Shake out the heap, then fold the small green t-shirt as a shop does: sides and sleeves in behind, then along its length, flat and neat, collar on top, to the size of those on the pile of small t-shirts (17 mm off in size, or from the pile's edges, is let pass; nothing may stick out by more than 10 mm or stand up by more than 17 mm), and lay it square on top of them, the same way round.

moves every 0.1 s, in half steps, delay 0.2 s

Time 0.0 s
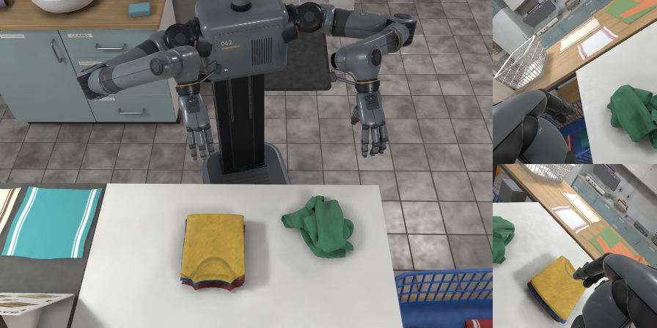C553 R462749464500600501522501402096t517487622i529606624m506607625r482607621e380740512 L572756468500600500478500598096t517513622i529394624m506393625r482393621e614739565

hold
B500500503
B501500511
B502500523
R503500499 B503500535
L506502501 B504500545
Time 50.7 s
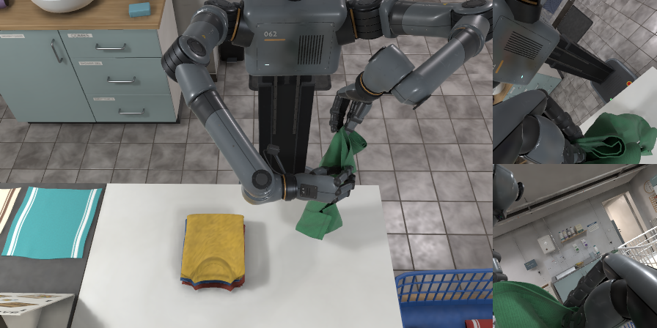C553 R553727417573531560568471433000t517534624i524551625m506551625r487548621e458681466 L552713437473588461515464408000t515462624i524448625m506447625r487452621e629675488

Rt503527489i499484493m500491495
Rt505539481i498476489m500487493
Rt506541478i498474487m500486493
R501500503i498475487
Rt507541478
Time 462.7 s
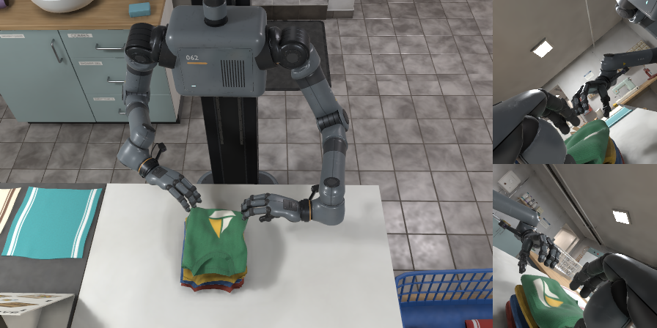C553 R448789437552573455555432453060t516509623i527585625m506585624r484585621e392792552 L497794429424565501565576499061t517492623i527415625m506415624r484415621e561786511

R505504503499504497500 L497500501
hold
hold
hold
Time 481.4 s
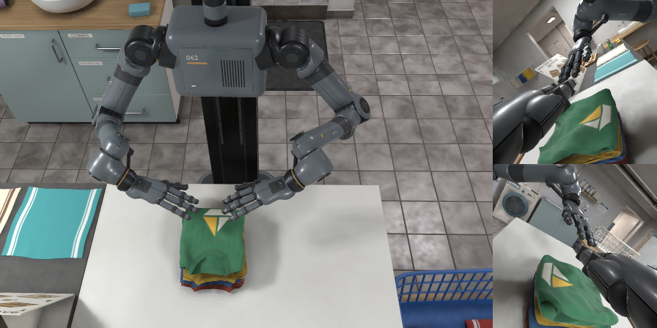C553 R436786430535594493587465465027t559603574i533640600m506653602r478644597e376784517 L498786429465594494588535533029t558397574i533357596m506347601r478356597e575776512

R498548504495476488500 L501546503494524511500
R499548502495478488500 L502548501494522511500
R500546500495478488500 L502548501494522511500
R500546500494480490500 L500546500495520509500
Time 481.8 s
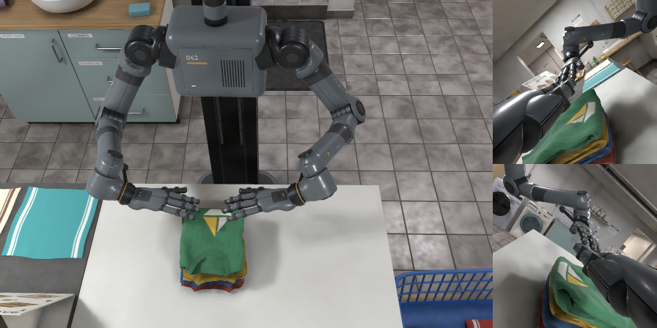C553 R436796431544590496588456483027t559603574i533640600m506653602r478644597e378785518 L497796430456590496589544515029t558397574i533357596m506347601r478356597e572779513

R498544499495484493500 L501542498498516508500
R498540499497490496500 L501540498499510506500
R500540500 L500542500499504502500
R499538502 L502540501
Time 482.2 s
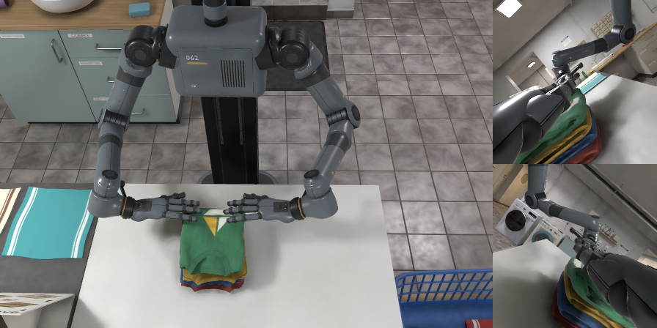C553 R437806431551586499586449497027t559603574i533640600m506653602r478644597e380786515 L497806430449586500586551501029t558397574i533357596m506347601r478356597e568781510

R499534502 L502532501
R500524500 L500522500
R500510500 L500510500
R500502500500500500500
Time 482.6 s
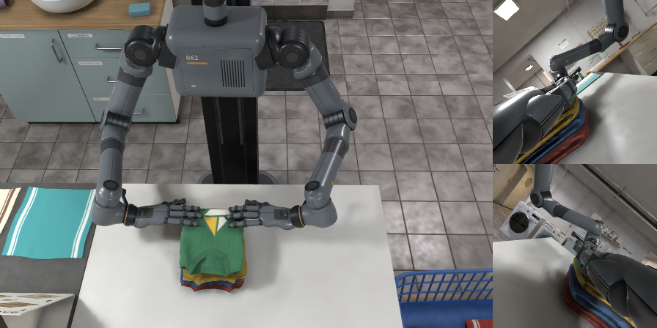C553 R436814431551586499586449499027t559603574i533640600m506653602r478644597e382787515 L497814430448586501586552499029t558397574i533357596m506347601r478356597e566783510

Ri500503495
Ri500504495r500499501 L500500500
R500502500i501504494m500499500 L500502500
R500506500i501504494 L500506500
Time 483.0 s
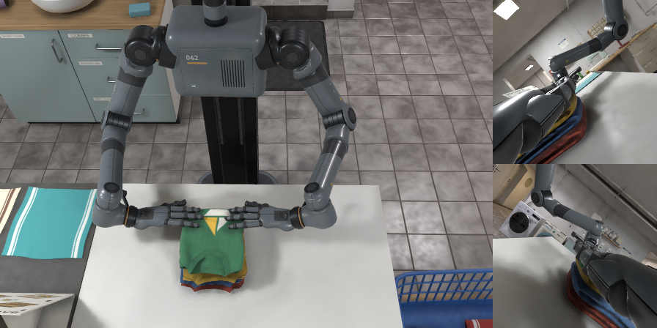C553 R436815431552586499586448499028t559603574i533641599m506653601r478645596e382787515 L497815430449586501586552499029t558397574i533357596m506347601r478356597e566783510

R500508500i500503494 L500506500
Ri500503494 L500504500
Ri501503493
Ri501504492 Lr500501501
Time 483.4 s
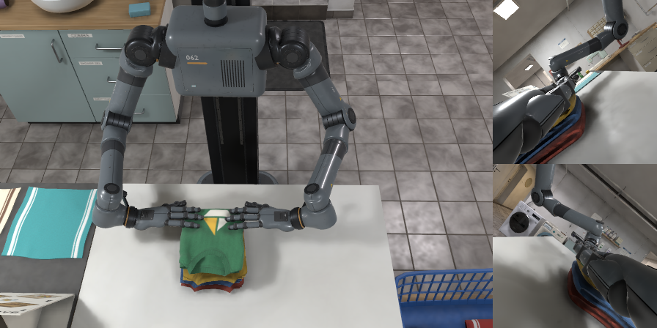C553 R436816431552586499586448499029t559603574i533643596m506653601r478644597e382787515 L497816430448586501586552499029t558397574i533357596m506347601r478355596e565783510

Ri500502494
Ri500498503
Ri499496507
R500502500r500499502 L500502500r500501501
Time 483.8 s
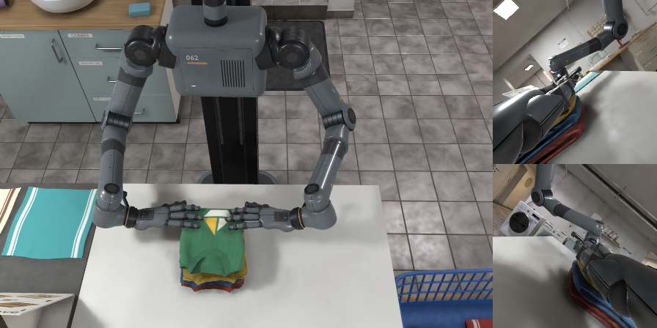C553 R436816431552586499586448499030t559603574i534647589m506653601r478645596e382787515 L497816430448586501586552499029t558397574i533357596m506347601r478356597e565783510

R500506500 L500506500
hold
Ri500499501m500500501
hold
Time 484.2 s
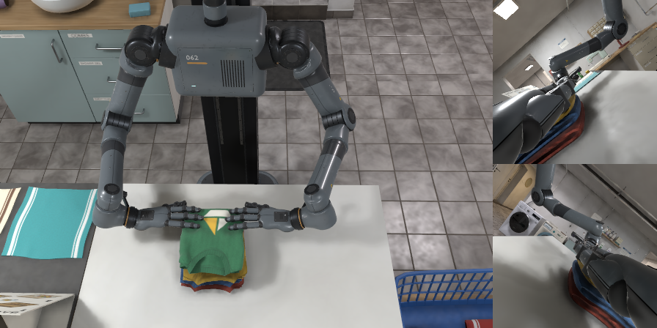C553 R436817431552585499585448499029t559603574i533643595m506653601r478645596e383787515 L497817430448586501586552499029t558397574i533357596m506347601r478356597e565783510

Ri500499502 Li500501501
Rr500497502
hold
Rr500498501
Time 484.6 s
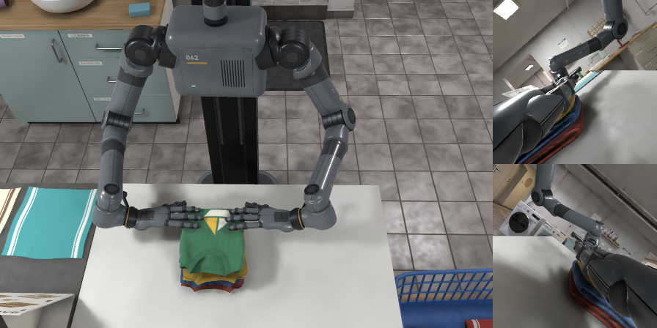C553 R436817431552585499585448499029t559603574i533643596m506654601r478645596e383787515 L497817430448586501586552499029t558397574i533357596m506347601r478356597e565783510

L500502500r500501502
L500504500
Ri500499500m500499502
L498504499i500501501m500500501
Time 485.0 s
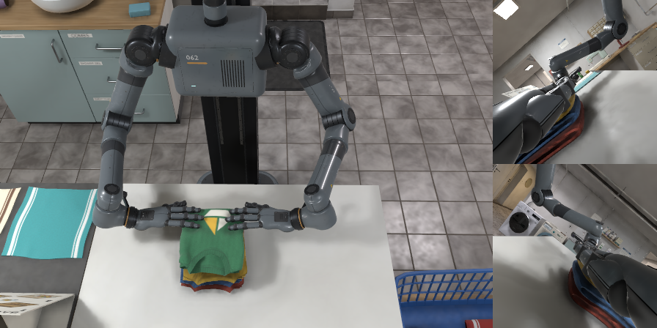C553 R437817431552585499585448499029t559603574i533643597m506654601r478644596e383787515 L497817430448586501586552499029t558397574i533357596m506347601r478355597e565783510

Ri500499500m500498502r500498502 Lr500501500
Rm500499501
Rm500499501 Lr500501501
Rm500499501r500499502 Li500501502m500501501
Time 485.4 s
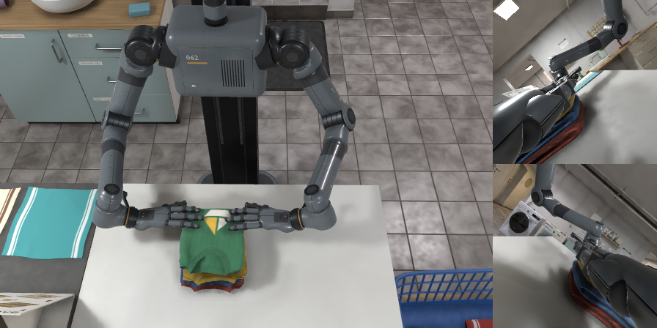C553 R437817431552585499585448499028t559603574i533642596m506653602r478644596e383787515 L497817430448585500585552499029t558397574i533357596m506347601r478355597e565783510

Ri500500501m500498501 Lr500502502
L500504500
Lr500502502
Li500501501
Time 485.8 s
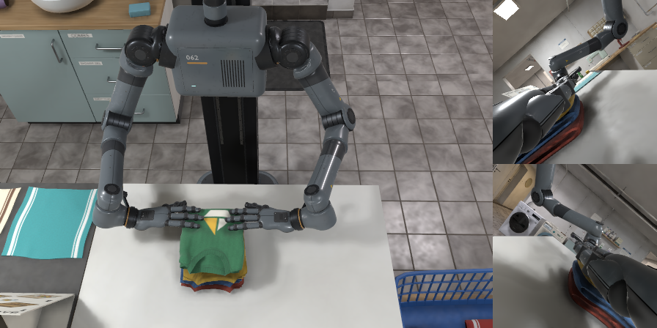C553 R437817431552585499585448499028t559603574i533643596m506652602r478644597e383787515 L497817430448585500585552499029t558397574i533357596m506347601r478356597e565783510

L501504498i500502502m500501501
Rr500498503 Li500501501
L500504500i500502502
Ri500499501
Rm500500501
Rr500498502 Lr500502503
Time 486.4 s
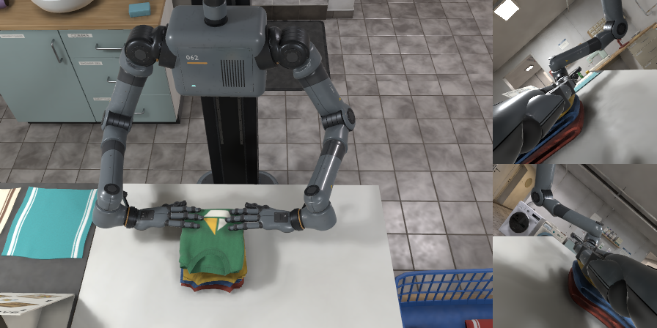C553 R436817431552585499585448499028t559603574i533643596m506652601r478645597e383787515 L497818430448585500585552499029t558397574i533357596m506347601r478356596e565783510

R500500500r500499501 L500500500i500502502
R501490498r500498501 L501488498
R501478498r500498502 L499476497
R501466494 L498462495
R499462488i500500499r500501500 L498456490i500499499r500500499
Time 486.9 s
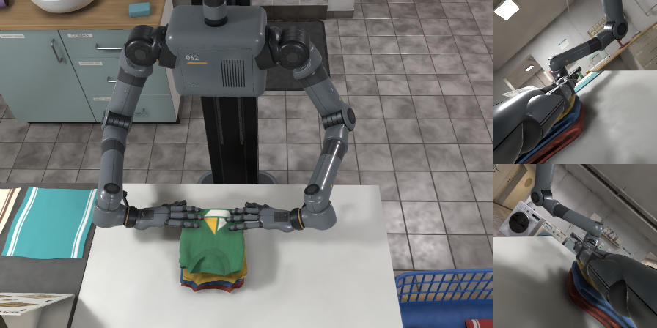C553 R437816431552585499585448499028t559603574i533642597m506653602r478644597e382787515 L497817430448585501585552499028t558397574i533358597m506347601r478356598e565783510

R500468479m500501499r500501499 L500464479m500499500r500499498
R499476468i500501499r500501498 L500474466
R498486453 L500486453
R498496444r500499500 L500494445
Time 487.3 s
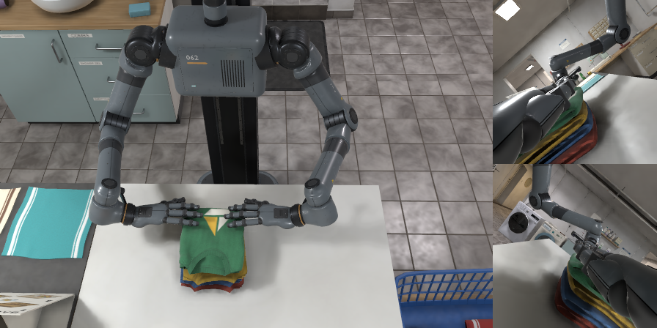C553 R437809428552586499586448499028t559603574i533642597m506652602r478644598e382786512 L497809427449586500586551499028t558397574i533358597m506347602r478357599e566782507

R500508445r500499500 L499506447m500499499
R499516454r500503496 L499516454
R500526470 L500528470
R500534487 L500534484m500499499
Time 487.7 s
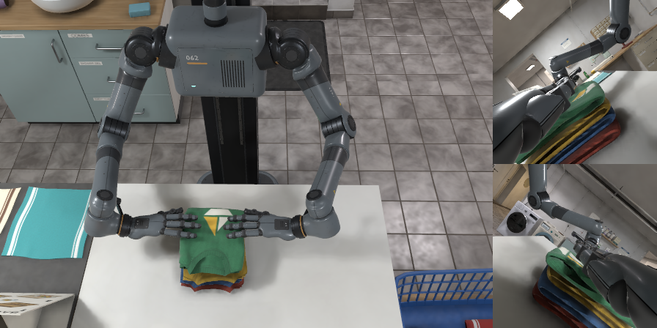C553 R436807417552586500586448499029t559603574i533643596m506653601r479639603e384782501 L497807417448586501586552499029t558397574i533358597m506347601r478356597e563780497

R500534496 L501534494
R499526497 L499528497
R500516500r500503495 L500518500
R500508500r500500499
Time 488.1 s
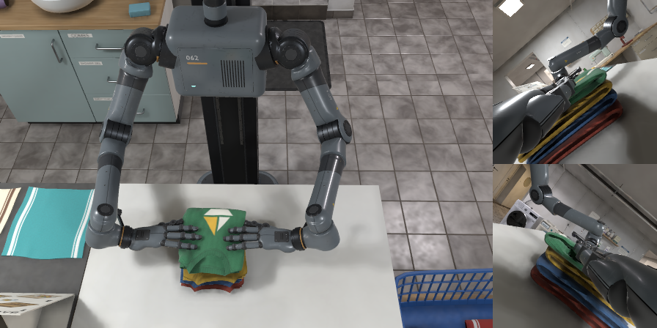C553 R436814413552586500586448499029t559603574i533643596m506653601r478641601e386781497 L497814412449586501586551499029t558397574i533358597m506345600r478356597e559779493

Ri500499501m500499501r500500498
Rr500501498
Rr500501497
Rr500501496
